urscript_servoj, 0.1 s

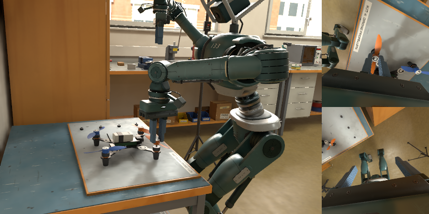R joints 139 32 -98 104 -46 98 -108, 338 -100 1101, 0 0 -100, 0 -100 0, 110. L joints 115 79 -122 113 -89 81 -33, 385 388 819, 1 0 -100, 91 41 1, 19. Torso joints 273. Base. Camera 488 1232 1138, -13 -96 -25, -99 12 5
servoj([2.4240, 0.5578, -1.7145, 1.8073, -0.7963, 1.7117, -1.8879]) # right
rq_move(0) # right
servoj([2.0063, 1.3870, -2.1235, 1.9776, -1.5549, 1.4162, -0.5836]) # left
rq_move(211) # left
set_torso([0.273])
set_base([0.000, 0.000, 0.0000])

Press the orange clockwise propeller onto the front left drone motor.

servoj([1.9942, 1.3851, -2.1277, 1.9771, -1.5627, 1.4019, -0.5815]) # left
rq_move(255) # left
set_base([0.000, 0.000, -0.0004])
